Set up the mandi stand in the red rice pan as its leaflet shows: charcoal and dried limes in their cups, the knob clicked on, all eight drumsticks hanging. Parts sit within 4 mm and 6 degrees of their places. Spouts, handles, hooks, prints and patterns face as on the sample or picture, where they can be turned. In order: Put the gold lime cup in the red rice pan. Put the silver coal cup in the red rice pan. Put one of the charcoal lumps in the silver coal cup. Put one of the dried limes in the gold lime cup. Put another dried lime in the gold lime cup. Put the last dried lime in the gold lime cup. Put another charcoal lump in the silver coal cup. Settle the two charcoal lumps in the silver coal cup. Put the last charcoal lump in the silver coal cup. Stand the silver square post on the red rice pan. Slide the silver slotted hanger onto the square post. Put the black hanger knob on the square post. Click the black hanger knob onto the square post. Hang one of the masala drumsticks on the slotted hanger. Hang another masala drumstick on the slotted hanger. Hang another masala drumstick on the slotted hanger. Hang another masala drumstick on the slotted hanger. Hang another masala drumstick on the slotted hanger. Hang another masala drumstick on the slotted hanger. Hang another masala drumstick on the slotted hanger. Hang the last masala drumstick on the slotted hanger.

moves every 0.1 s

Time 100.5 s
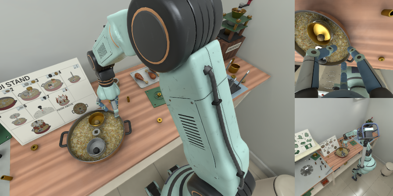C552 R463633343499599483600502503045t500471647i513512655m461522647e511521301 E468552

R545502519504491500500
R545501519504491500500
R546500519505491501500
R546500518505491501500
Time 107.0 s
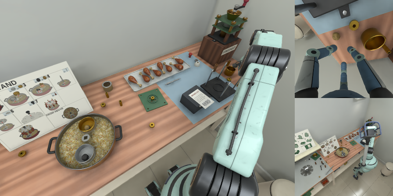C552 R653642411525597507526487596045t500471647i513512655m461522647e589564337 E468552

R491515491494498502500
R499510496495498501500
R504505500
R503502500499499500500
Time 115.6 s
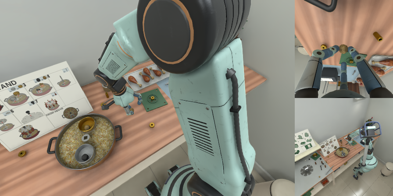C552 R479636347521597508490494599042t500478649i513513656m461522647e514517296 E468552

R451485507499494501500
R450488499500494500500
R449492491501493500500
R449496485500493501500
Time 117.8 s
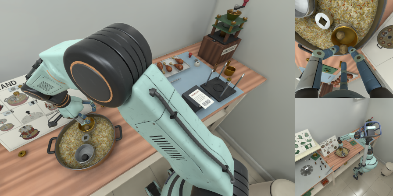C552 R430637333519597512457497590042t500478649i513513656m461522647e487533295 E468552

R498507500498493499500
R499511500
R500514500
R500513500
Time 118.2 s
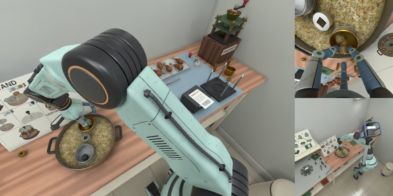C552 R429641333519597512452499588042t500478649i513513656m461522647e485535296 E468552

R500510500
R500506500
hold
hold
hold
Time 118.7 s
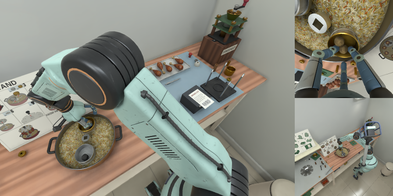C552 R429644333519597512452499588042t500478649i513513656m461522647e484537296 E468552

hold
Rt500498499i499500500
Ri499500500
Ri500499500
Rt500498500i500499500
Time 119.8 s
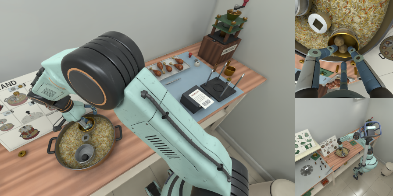C552 R429644333519597512452499588045t500473647i513514656m461522647e484537296 E468552

Rt500501499
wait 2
R500498500
R499496500
R499492500
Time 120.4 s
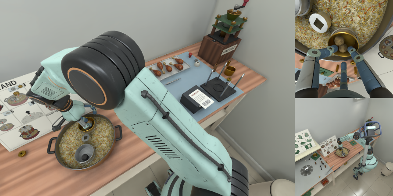C552 R429643333519597512452499588044t500473647i513514656m461522647e484536296 E468552

R500488500
R500484500
R500480499
R498478491500498500500
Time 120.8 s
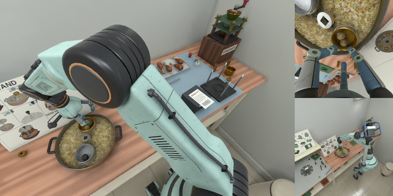C552 R429635333519597512451499587044t500473647i513514656m461522647e486533295 E468552

R497478480499496500500
R496478468498493501500
R495479460498492502500
R495480459498492502500
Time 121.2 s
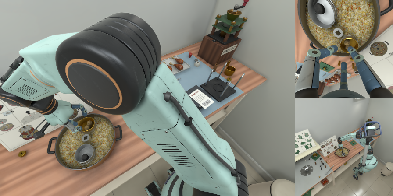C552 R427626318516598512443499582044t500473647i513514656m461522647e491527288 E468552

R495480461498492502500
R496481465498493501500
R497485469498494501500
R497488474498495501500
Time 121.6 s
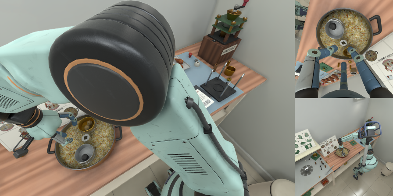C552 R425618303512599511434500575044t500473647i513514656m461522647e495522281 E468552

R498490478498495501500
R499492484
R499494489499498501500
R499497494
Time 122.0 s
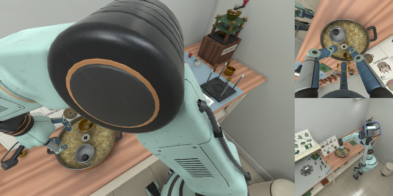C552 R424615297510599510431500572044t500473647i513514656m461522647e497520278 E468552

R500499498
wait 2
B500501500
B500503500
B499505500
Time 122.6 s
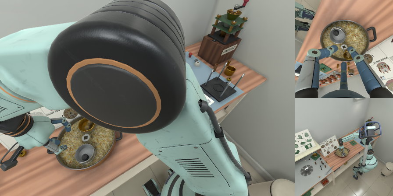C552 R424615296510599510431500572044t500473647i513514656m461522647e497520278 E468552

B499507500
B499510500
B498512500
B498515500
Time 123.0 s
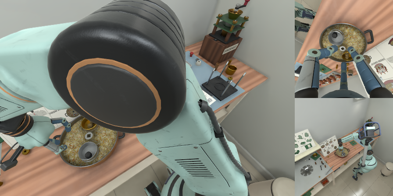C552 R424615296510599510431500572044t500473647i513514656m461522647e497520278 E468552

B498517500
B497519500
B497521500
B497524500
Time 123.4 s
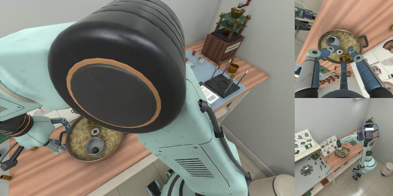C552 R424615296510599510431500572044t500473647i513514656m461522647e497520278 E468552

B496526500
B496528500
B496529501
B496530501
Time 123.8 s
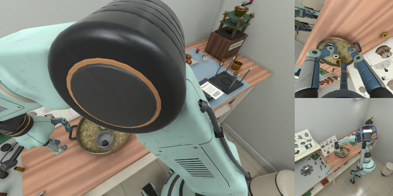C551 R424615296510599510431500572044t500473647i513514656m461522647e497520278 E468552

B495533500
B495535500
B495535500
B495535500
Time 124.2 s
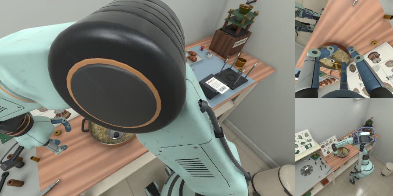C551 R424615296510599510431500572044t500473647i513514656m461522647e497520279 E468552

B495537500
B495538500
B495538500
B494540500
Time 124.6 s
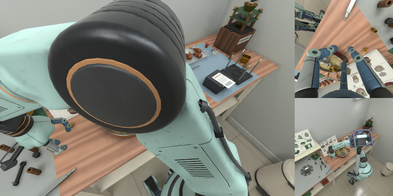C552 R424615296510599510431500572044t500473647i513514656m461522647e497520278 E468552

B494539501
B494540501
B495540500
B495540500
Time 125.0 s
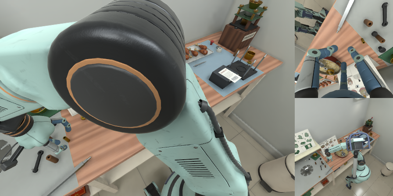C552 R424615296510599510431500572044t500473647i513514656m461522647e497520278 E468552

B495538500
B495538500
B495538500
B494537500
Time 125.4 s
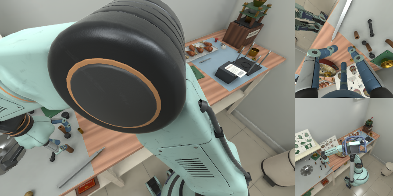C552 R424615296510599510431500572044t500473647i513514656m461522647e497520278 E468552

B495536500
B495535500
B495534501
B495533501
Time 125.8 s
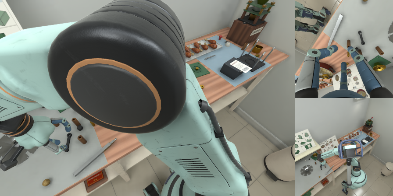C552 R424615296510599510431500572044t500473647i513514656m461522647e495520277 E468552

B496531500
B496530500
B496527500
B497525500
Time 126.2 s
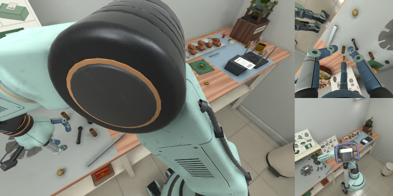C552 R424615296510599510431500572044t500473647i513514656m461522647e497520278 E468552

B497523500
B497522500
B497520500
B497517500
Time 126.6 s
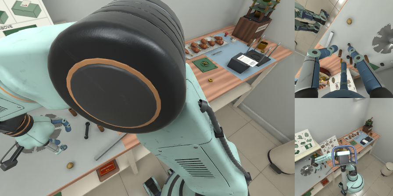C552 R424615296510599510431500572044t500473647i513514656m461522647e496520277 E468552

B498515500
B499513500
B499510500
B499507500
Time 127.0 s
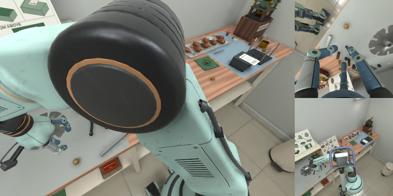C552 R424615296510599510431500572044t500473647i513514656m461522647e497520278 E468552

B499505500
hold
hold
hold
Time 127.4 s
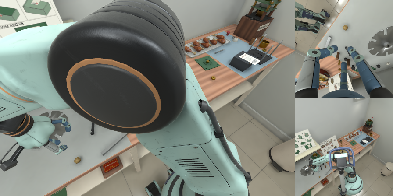C552 R424615296510599510431500572044t500473647i513514656m461522647e497520278 E468552

hold
hold
hold
R500503500
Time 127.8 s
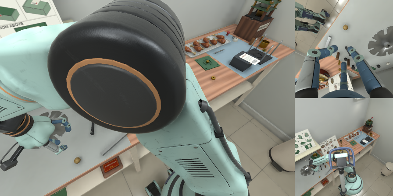C552 R424615296510599510431500572044t500473647i513514656m461522647e497520278 E468552

R501509499e500510500
R501517499e501520500
R501522499e501525501
R500524499500500500500e499524501
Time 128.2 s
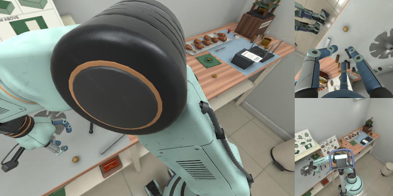C551 R425616296510599510431500572044t500473647i513514656m461522647e497520278 E468552

R499522501e499522501
R499522501e500521501
R500519500e501520501
R500520500e500521501
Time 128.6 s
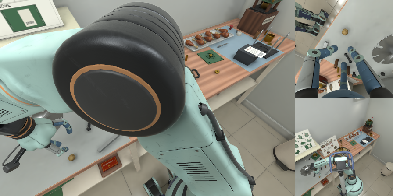C552 R425617295511599510431500572044t500473647i513514656m461522647e497521278 E468552

R499520501e500520501
R499518501e501519501
R500516501e502519501
R500511500e503515501
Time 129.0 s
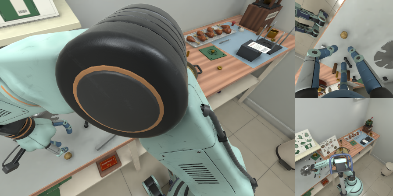C552 R425616295511599510431500572044t500473647i513514656m461522647e498521278 E468552

hold
hold
hold
hold
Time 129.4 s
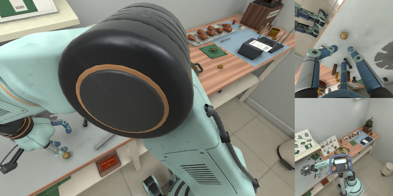C552 R425615295510599510431500572044t500473647i513514656m461522647e498521277 E468552

hold
R497504493500499501500
R494508487499497502500
R495511489
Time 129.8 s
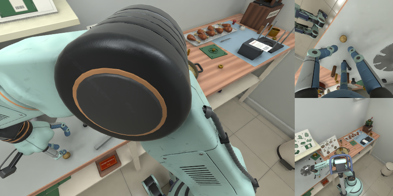C552 R424617292509599509429500571044t500473647i513514656m461522647e498521277 E468552

R498511495
R500509499
R501507500
hold
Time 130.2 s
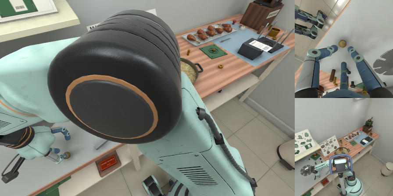C552 R423621291509599509429500570044t500473647i513514656m461522647e496522277 E468552

hold
hold
hold
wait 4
R500506500499499500500
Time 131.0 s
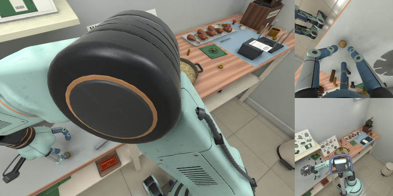C552 R423621291508599509429500570044t500473647i513514656m461522647e496522277 E468552

R501511499
R501514500
R501515501
R501512501
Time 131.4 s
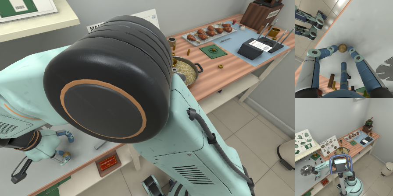C552 R424627291509599508428500570044t500473647i513514656m461522647e494524277 E468552

R501508500
R500504500
hold
Ri501500500
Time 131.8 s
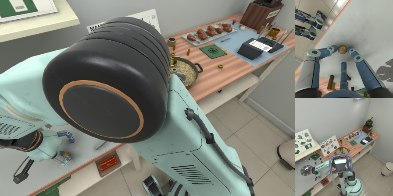C552 R424628291508599508428500570044t500473647i512513656m461522647e494524278 E468552

R501502500
Ri501500500
R501500500
R501498501
hold
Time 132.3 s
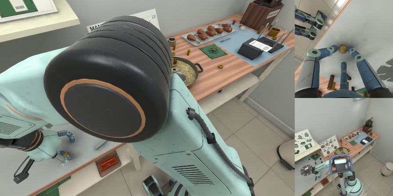C552 R424628291508599508428500570044t500473647i513513655m461522647e494524278 E468552

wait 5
Rt500502501
hold
hold
Rt500502501
hold
Rt500502500
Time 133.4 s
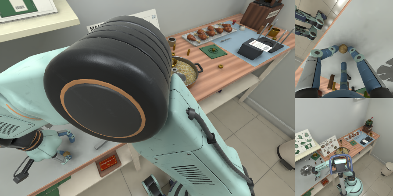C552 R424628291508599508428500570043t500476648i513513655m461522647e494524278 E468552

Rt500502500
Rt500502500
Rt500502500
Rt500503500
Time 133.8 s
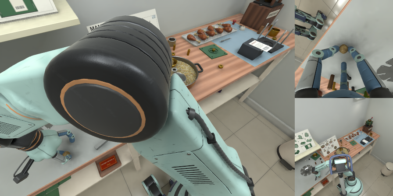C552 R424628291508599508428500570042t500478648i513514656m461522647e494524278 E468552

hold
hold
Rt500503500
hold
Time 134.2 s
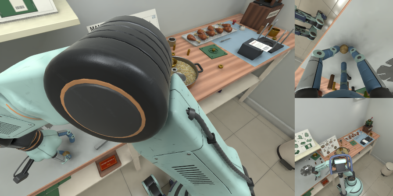C552 R424628291508599508428500570041t500479649i514514656m461522647e494524278 E468552

hold
R500498499t500503500
R500494500
R503488505500498500500
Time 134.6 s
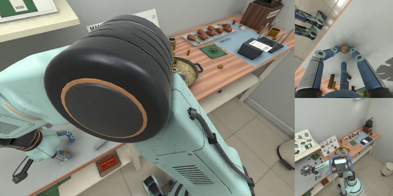C552 R424627291509599508428500570041t500481650i514515656m461522647e495523277 E468552

R508482511500495500500
R517479520500490500500
R524478530500486500500
R529480536500484500500
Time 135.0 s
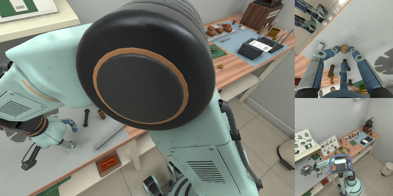C552 R431618300507599509419500559041t500481650i514515656m461522647e504518279 E468552

R531482538500484500500
R533484540500484500500
R533486541501483500500
R532488540501484499500
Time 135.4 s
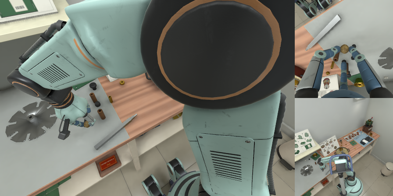C552 R445611317504599511407499537041t500481650i514515656m461522647e516513281 E468552

R533489541500484499500
R534490542500485500500
R533491541501486500500
R534492542501485499500
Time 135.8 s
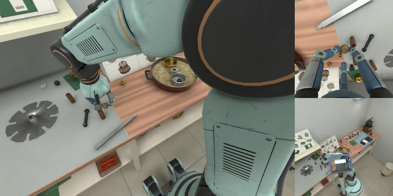C552 R460606335501599511401500515041t500481650i514515656m461522647e525510282 E468552

R534493542501485499500
R533494541501486500500
R533494541501487500500
R534494542501486500500
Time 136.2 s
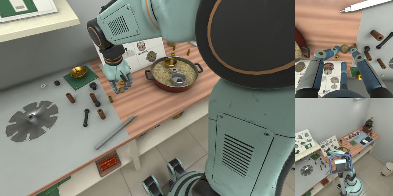C552 R474604351499599512400500495041t500481650i514515656m461522647e528510284 E468552

R534495542500486499500
R535496543500486499500
R534497542501486500500
R534497542501485500500
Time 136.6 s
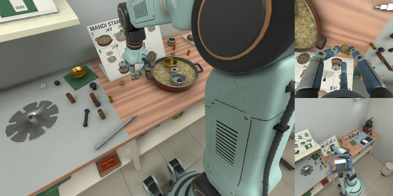C552 R491601372496599511404499472041t500481650i514515656m461522647e529512291 E468552

R533497541501485500500
R534499542501485500500
R535501542501484499500
R534502541501484499500
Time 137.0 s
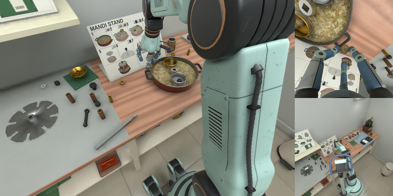C552 R506600390494599510413500450041t500481650i514515656m461522647e531518302 E468552

R534503540501483500500
R533505539501483500500
R530507536501484500500
R526509532501486500500
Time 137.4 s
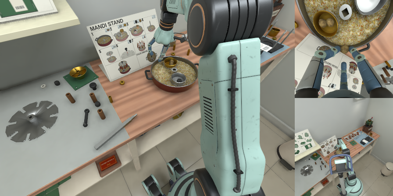C552 R521602407491599508429500430041t500481650i514515656m461522647e535526316 E468552

R522509527501488500500
R517510521500491500500
R512511515500493500500
R508510509
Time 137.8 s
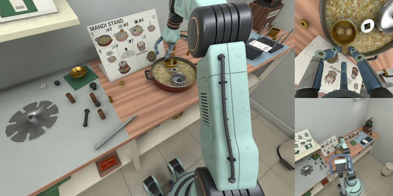C552 R529607416490599507440499420041t500481650i514515656m461522647e538535326 E468552

R503508504501498500500
hold
R500502500
hold
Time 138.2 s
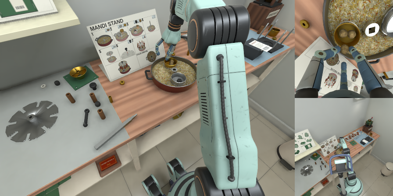C552 R530609417490599507442500419041t500481650i514515656m461522647e538536327 E468552

R500500500
hold
hold
R502502498502499501500
R504505497504497502500
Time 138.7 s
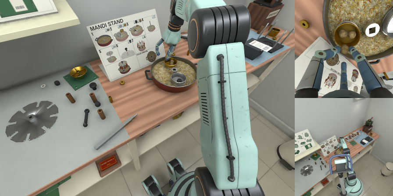C552 R530610417490599508442501418041t500481650i514515656m461522647e539535326 E468552

R505506497505497503500
R505508497504497503500
R504511498503498502500
R502515499
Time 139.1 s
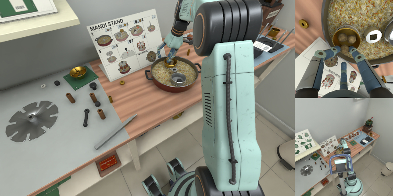C552 R532613416485598514446504416041t500481650i514515656m461522647e540532323 E468552

R500514499
R499511500
R500506500
R500502500
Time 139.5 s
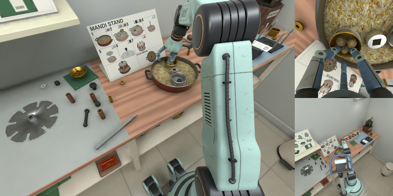C552 R532618416485598514446504416041t500481650i514515656m461522647e540533324 E468552

hold
hold
hold
hold
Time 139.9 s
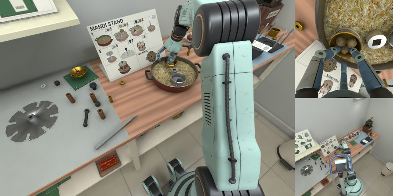C552 R532618416485598514446504416041t500481650i514515656m461522647e540533324 E468552

hold
hold
Rt500499499i499500500
Rt500498500i499500500
